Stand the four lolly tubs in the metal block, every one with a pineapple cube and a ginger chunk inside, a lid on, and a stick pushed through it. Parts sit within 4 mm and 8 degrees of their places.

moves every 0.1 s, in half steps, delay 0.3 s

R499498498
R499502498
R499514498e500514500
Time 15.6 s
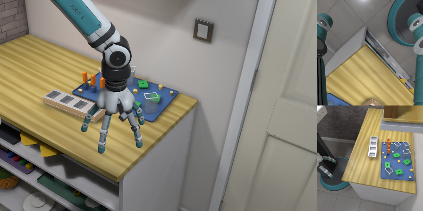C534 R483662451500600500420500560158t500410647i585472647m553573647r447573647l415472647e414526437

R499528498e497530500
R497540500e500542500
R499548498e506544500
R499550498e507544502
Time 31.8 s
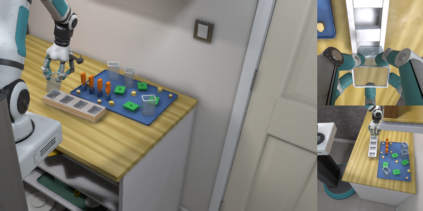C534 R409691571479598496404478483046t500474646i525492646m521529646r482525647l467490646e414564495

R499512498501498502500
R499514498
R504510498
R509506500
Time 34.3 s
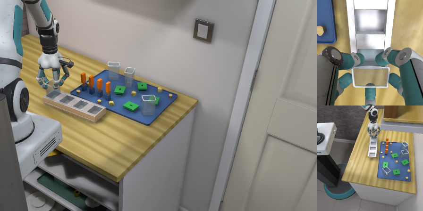C534 R406700571500600500402500482049t500473646i526491646m521531647r481527648l465490647e407566498

R501474497t500488501i512497501m506507500r495507499l492497500
R504472498m504505500r497505500l495498500
R519470507500502500500t500495500i506498500m501502500r498502500l498499500
R537472518t500498500m500499500
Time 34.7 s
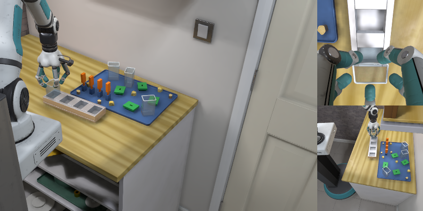C534 R406697571500600501402500482058t500467646i531490646m524534646r478530647l462488647e407565496

R561482531500506500500t500498500i502499500m500499500r499501500
R578494541500510500500l501500500
R587498546500512500500m499498500l502500500
R591498549500512500500
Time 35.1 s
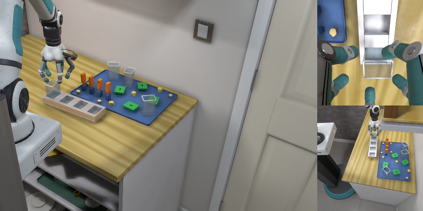C534 R411691574500600501401500483069t500459647i538488646m526537647r476533647l458487647e409564495

R592498548500510500500m498498500
R592498548502510499500
R591498549502512499500
R591498549501512497500
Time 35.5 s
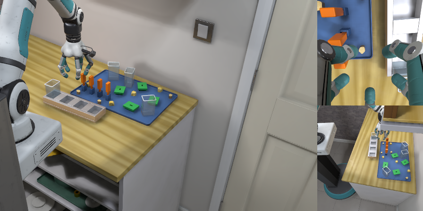C534 R429691585499600500400499492069t500458647i539487647m526535647r475534647l460487647e416569501

R590498547499512498500
R590498547500512500500
R592498548502512499500
R592498548502512499500
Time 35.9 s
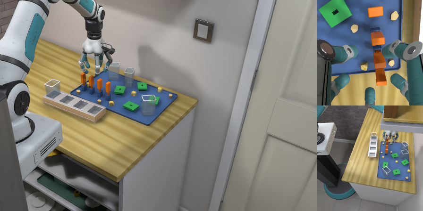C534 R449691595500600500400500500068t500458647i539487647m525534646r475534647l460487646e425577508

R588498548502514499500
R584500545502514499500
R572500537502510499500
R557500529
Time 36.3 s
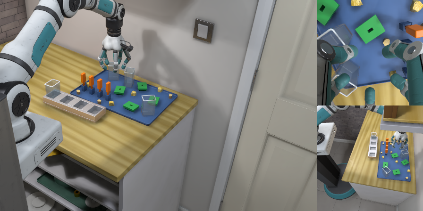C534 R468691606500600500400500509068t500458647i539487647m524534646r475534647l460487646e434590516

R532498516
hold
hold
hold
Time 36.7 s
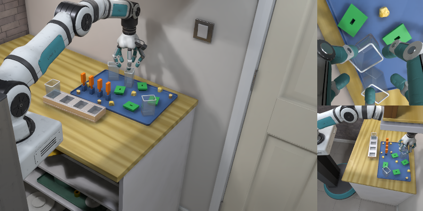C534 R482692614500600500401500515068t500458647i539487647m524534646r475534647l460487646e441607521

hold
R501500497
hold
R500500496
R500500496
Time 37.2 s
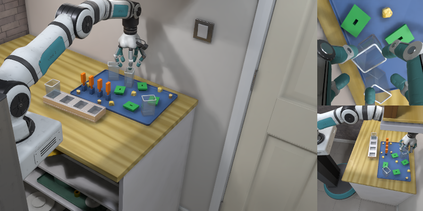C534 R482692614500600500401500515068t500458647i539487647m524534646r475534647l460487646e442609522

hold
hold
R501516497
R501534497t500502500i498500500m499499500r502498500l501501500
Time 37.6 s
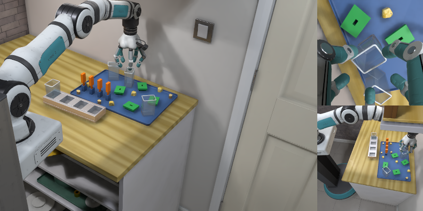C534 R482692614500600500401500515068t500458647i539487647m524534646r475534647l460487646e442609522

R501544497497500499500t500505500i495501500m497496500r504495500l504502500
R501536497t500505500
R500522496500500500500t500505500i495502500m497496500r504495500l505501500
Rt500505500i495502500m497496500r504495500l505501500
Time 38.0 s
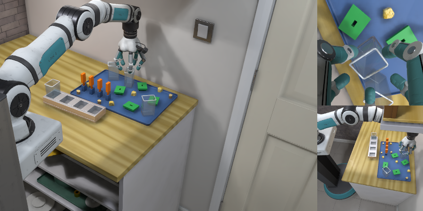C534 R483697614500600500401500515066t500459647i539487647m524534646r476533647l461487646e442611522

Rt500505500i495502500m497496500r504495500l505501500
Rt500505500i500500499m497496500r504495500l499500500
Rt500505500i500500499m497496500r504495500l499500500
Rt500505500m497496500r500499499
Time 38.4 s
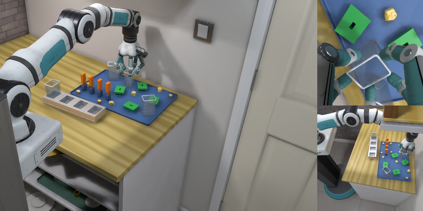C534 R483701614500600499401500515053t500466647i534489647m521529647r480527647l465489647e443614523

Rt500501500m497496500
Rt500503499i497500499m499498499r503495498l504501499
Rt500506497i492502498m496493497r507490496l509503497
Rt500510495i487504496m494490494r510486494l514504495
Rt500511495i486505495m493489494l514504495
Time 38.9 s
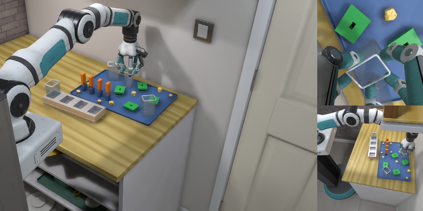C534 R483701614500600500401501515045t500470647i534489646m518525647r482525647l464489647e443614523

Rm494490495r506487494
Rm496490496r505488495
Ri487504495
hold
R499496498m497490496r504487495
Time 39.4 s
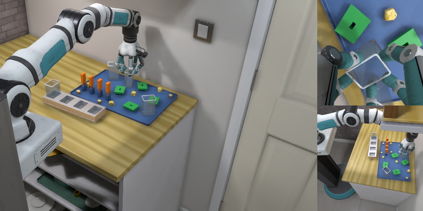C534 R483701614500600500401501515040t500471646i533490646m515523645r486523646l466489646e443614523

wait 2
Rm498490497r503487495
hold
R497482493
R493456490m499489496r503486495
R484428485
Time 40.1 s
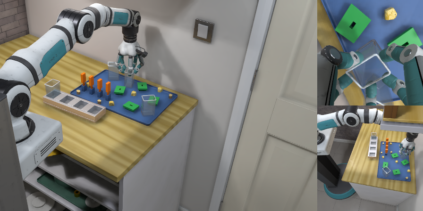C534 R483701614500600500401501515040t500471646i533490646m515523645r486523646l466489646e443614523

R477412478
R462414465499502503500
R443434449496508506500m499489496r502486495
R429456438495512509500
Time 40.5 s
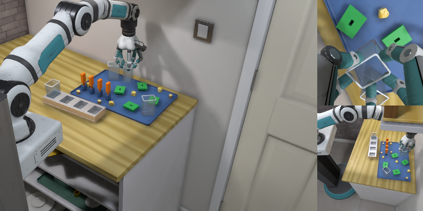C534 R480691612501600500401501515040t500470646i533489646m515523646r486523646l466489646e441607521

R423470432496514511500
R421476429496516511500
R419478429496514511500m500489496r501486495l513503495
R422480430496514511500
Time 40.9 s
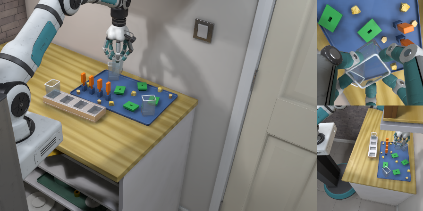C534 R467678602496600498402497521040t500470647i533489646m515523646r486522646l466489646e435587513

R422480430494514511500
R422480430494514511500
R422480430494514511500i486504494m501489496r501487495
R425494433496512511500
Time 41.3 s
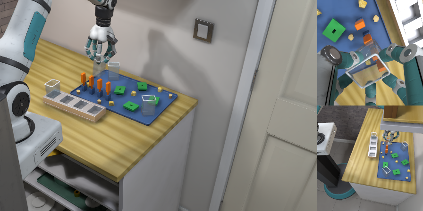C534 R450674587489599497406490532040t500470647i533489646m515523646r485522646l466489646e428572502

R433516441497510508500
R447540452498506505500
R461560463i486505495m502489497r500487496
R471568471499500503500
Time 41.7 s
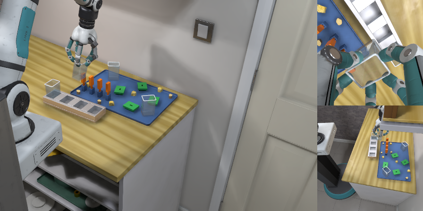C534 R433672573481598495410485541040t500470647i533489646m516523645r485522646l466489646e421562491

R476564476
R483544482
R493520490
hold
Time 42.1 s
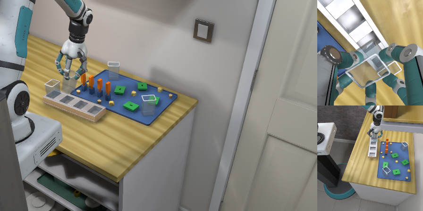C534 R425685566479598495411483543040t500470647i533489646m516523646r485522647l466489646e419561490

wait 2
R501498497
hold
R501506497
R501512497502502499500
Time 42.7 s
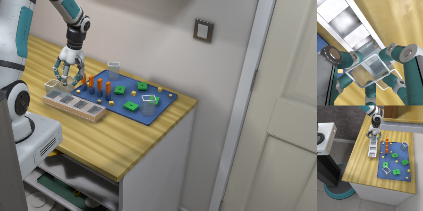C534 R423690564479598495411483543040t500470647i533489646m516523646r485522647l466489646e419562492

R501514497
R502510499
R507506501
R512502501
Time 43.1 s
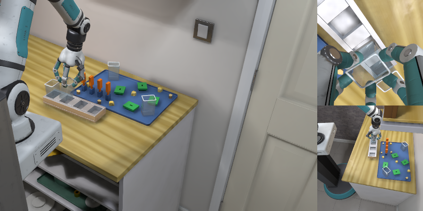C534 R423692564479598496411483543040t500470647i533489646m516523646r485522647l466489646e419563492

R511502499
R504502498
R497506497501500497500
R491512495503500492500
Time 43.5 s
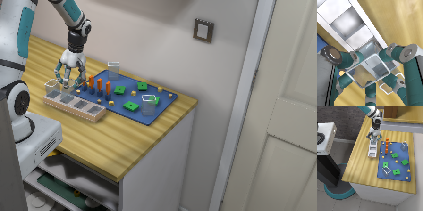C534 R424693565479598496411483543040t500470647i533489646m516523646r485522647l466489646e420564494

R486516493503500483500
R481516493504500476500t500512495i485504494m501490497l513503495
R481516493505500473500
R481516493504500476500
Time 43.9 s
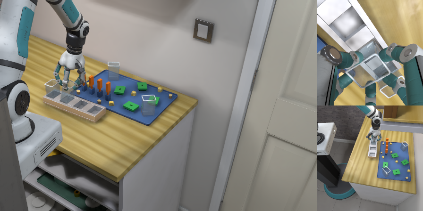C534 R423696565483599497411486543040t500470647i533489646m516523646r485522647l466489646e419564494

R489508496502500486500
hold
hold
R501498497
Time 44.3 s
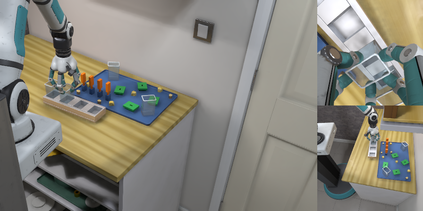C534 R420699564501600499410501543040t500470647i533489646m516523646r485522647l466489646e413563494

Rt500509496i489503496m500494498r500491497l510502497
R501500497t500503499i496501499m500498499r500497499l504501499
Rt500499500i501500500m501500500r499500500l499500500
R501500497m501500500
Rt500499500m501500500r499500500
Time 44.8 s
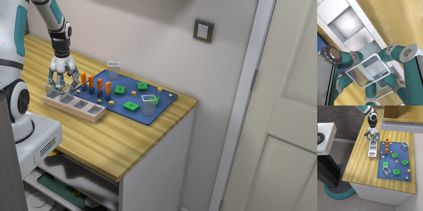C534 R420700564501600499410501543040t500470647i533489646m516523646r485522647l466489646e413563494

R501498497i501500500m501501500r499501500l499500500
R503494497t500497500i503499500m503503500r498502500l497499500
R505488496t500492499i507497500m506507500r494507499l493497500
R505482496t500491500i508497500m507508501r492509500l493497500
R503474497t500494500i505498500l495499500
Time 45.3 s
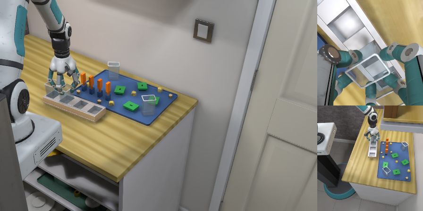C534 R420700564501600499410501543044t500468647i535489646m517524646r484524647l464488647e413563494

R505470496i502500500l499500500
R516470497i499501500l501501500
R531472497t500499500m501502500r499502500
R546482494500510500500r499501500l502501500
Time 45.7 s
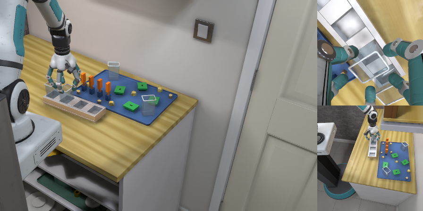C534 R420696564501600499410501543064t500459647i542486646m523532647r477532647l457486647e413562492

R558492493500520500500i499500500m501501500
R580498492500526500500
R597498491500530500500
R605498489502532499500
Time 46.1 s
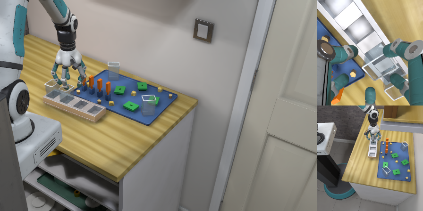C534 R427691563501600499412501547067t500458647i541487646m524534647r476534647l459487647e415560489

R607498488502532499500
R607498488500532500500
R606498491500532500500
R606500491502532499500
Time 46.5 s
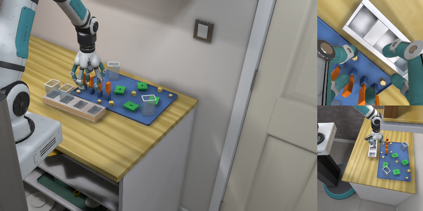C534 R448691562501600500424501565067t500458647i541487646m524534647r476534647l460487647e422561489

R605498489501532497500
R605498489499532498500
R603498490500532500500
R595500491502532499500
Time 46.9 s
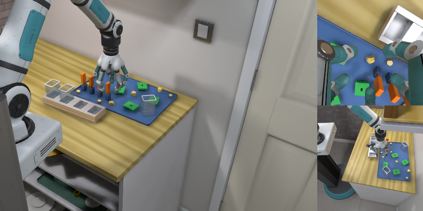C534 R470691560500600500442500582067t500458647i541487646m524534647r476534647l460487647e431564490

R584498492502532499500
R567498493499530498500
R557498494499524498500
R552500494502514499500
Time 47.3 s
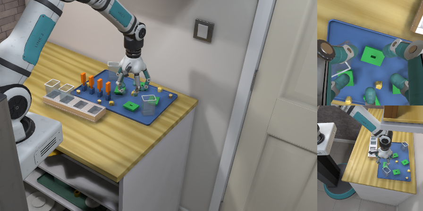C534 R492691558500600500463500593067t500458647i541487646m525534647r476534647l460487647e441569491

R550502494
R533502496
hold
hold
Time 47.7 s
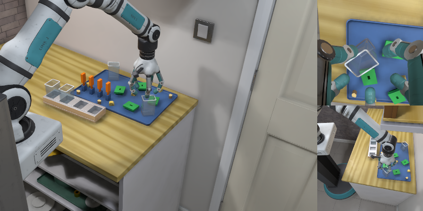C534 R504692557500600500477500597067t500458647i541487646m525534647r476534647l460487647e448573492

hold
hold
hold
R497498499
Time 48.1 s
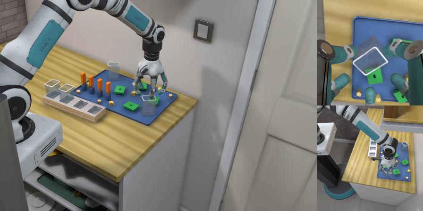C534 R507692557500600500477500597067t500458647i541487646m525534647r476534647l460487647e450575492

hold
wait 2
R502518504498498501500
R503536507498494501500t500502500i499500500m499498500r501498500l502500500
R503544505t500505500i496501500m497496500r503495500l505501500
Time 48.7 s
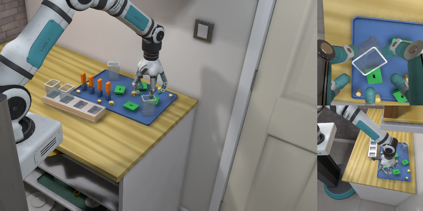C534 R507692557501600500477500597067t500458647i541487646m525534647r476534647l460487647e450574492

R500538500t500505500m497496500
R498522496t500505500i496502500m497496500r503495500l505502500
Rt500505500i496502500m497496500r504495500l505502500
Rt500505500i496501500m497496500l505502500
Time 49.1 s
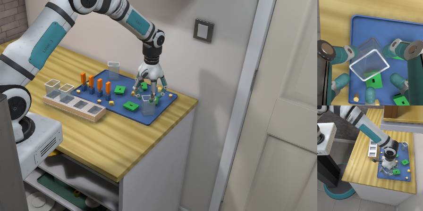C534 R507698559500600499474501597064t500460647i540487646m524532647r476532647l461487647e452578495

R500498500t500505500i496501500m497496500r504495500l505502500
Rt500505500i501500500m497496500r504495500l500500499
Rt500505500m497496500r501499500l499500500
Rt500503500m497496500
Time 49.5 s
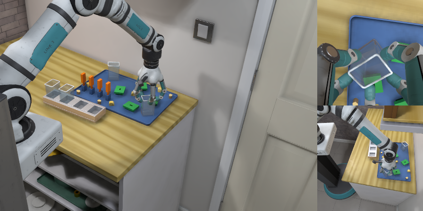C534 R507701558500600500474500597051t500467647i536489646m520528647r481527647l466489647e452579496

Rt500503498i493502498m497496498r503494497l507502498
Rt500507497i488503497m495492496r507489495l512504496
Rt500510495i485505495m492488493r510485493l516505494
Ri486504495m494489494r508487494
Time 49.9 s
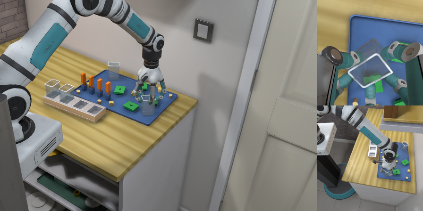C534 R507701559500600500474500597045t500470647i537489647m517525647r482525647l466489647e453580496

Rt500511495m495490495l514504495
R498494496m496490496r504488495
R492474497t500510496m497490496
R486454498
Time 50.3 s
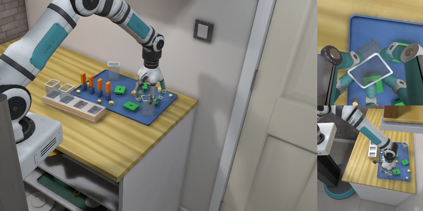C534 R507701559500600500474500597040t500471646i535489646m515523645r486523646l468490646e453580496

R475452498500494500500
R463466497499488503500
R451480498501480506500
R439486497502474508500i486504495m498489496r503487495
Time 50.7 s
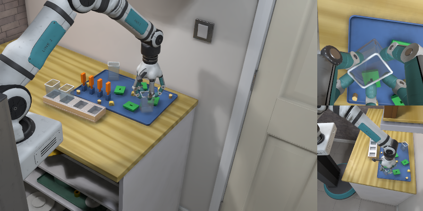C534 R505695559500600500474500597040t500471646i535489646m515523646r485523646l468490646e451577494

R426488497502468508500
R414490495502466508500
R410490495502466510500
R410490495502466510500m499489496r502487495
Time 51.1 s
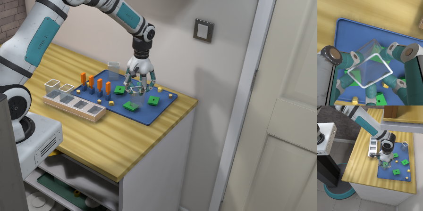C534 R494691558496600500459498591040t500470646i535489646m515523646r485523646l468490646e445572492

R410490495502466510500
R408490496502466510500
R411490497502466510500
R417490496502466510500
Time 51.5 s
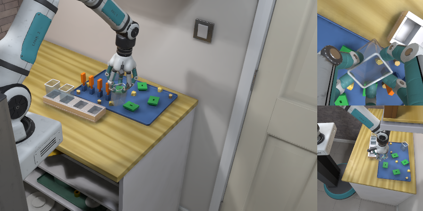C534 R474690558490600500437494578040t500470647i535489646m516523646r485523646l468490646e438566489

R430494497501466511500i486505495m500489497r501487496
R444496497500468509500
R450498497502474508500
R452500496503482505500
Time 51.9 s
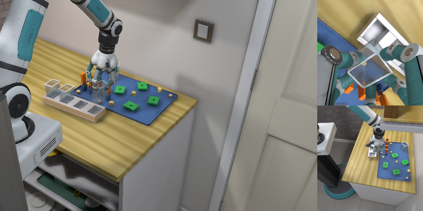C534 R456688557484599498420488559040t500470647i535489646m516523646r485523646l468490646e431563488

R452508496502490504500
R453514498i485505495m501489496r500487495
R470512496
hold
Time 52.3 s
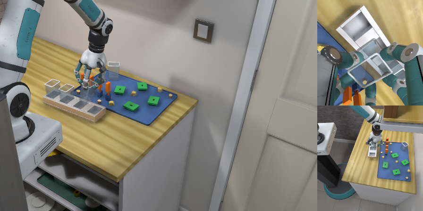C534 R445688557480598495412484545040t500470647i535489646m516523646r485523647l468490646e427562488

R501498497
hold
hold
hold
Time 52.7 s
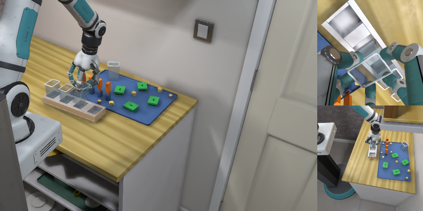C534 R439690557480598495412484544040t500470647i535489646m516523646r484522646l468490646e425562488

hold
R504498498
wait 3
R500504496
R498510496
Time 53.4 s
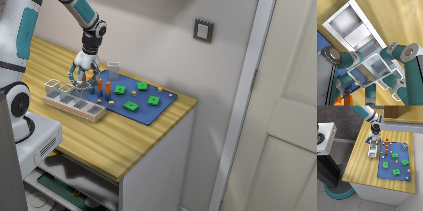C534 R440690557479598495412483544040t500470647i535489646m516523646r484522646l468490646e425562488

R501512497
R502512499
R509506500
R512502501
R509500500
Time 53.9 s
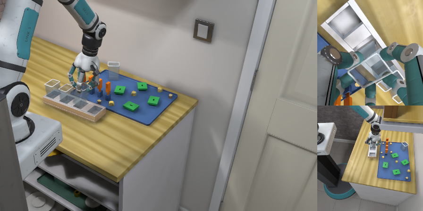C534 R439692557479598495412483544040t500470647i535489646m516523646r484522646l468490646e425562489

R504502498
R497508497500500496500t500511495i485504494m502490497r500488496l515504494
R491512495502500490500
R484514494503500483500
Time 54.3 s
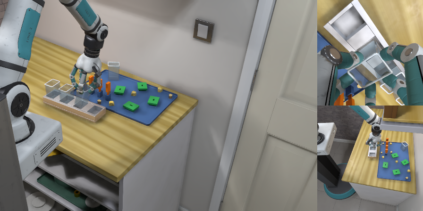C534 R441694558479598495412483544040t500470647i535489646m516523646r484522646l468490646e426563491

R483516492505500478500
R481516493506500475500
R481516493504500476500
R489510494501500484500
